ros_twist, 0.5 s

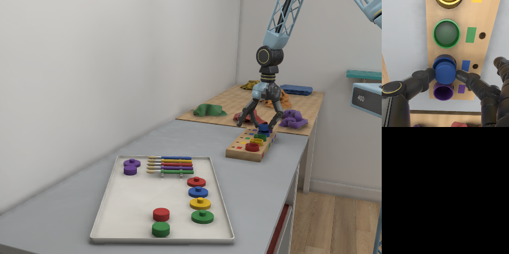R 347 -449 84, 0 -1 -100, 86 -50 0, 34, tips 0 -30 175, 30 95 176, 0 28 177, -30 100 175. Base. Camera 962 1182 510, -18 -95 -25, -98 18 4

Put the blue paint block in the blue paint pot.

twist: {linear: {x: 0.000, y: 0.003, z: -0.025}, angular: {x: 0.00, y: 0.00, z: 0.00}}
gripper: {position: 0.020}
thumb: {thumb_x: 0.000, thumb_y: 0.000, thumb_z: 0.000}
index: {index_x: 0.000, index_y: 0.000, index_z: 0.000}
middle: {middle_x: 0.000, middle_y: 0.000, middle_z: 0.000}
ring: {ring_x: 0.000, ring_y: 0.000, ring_z: 0.000}
cmd_vel: {linear: {x: 0.000, y: 0.000}, angular: {z: 0.000}}
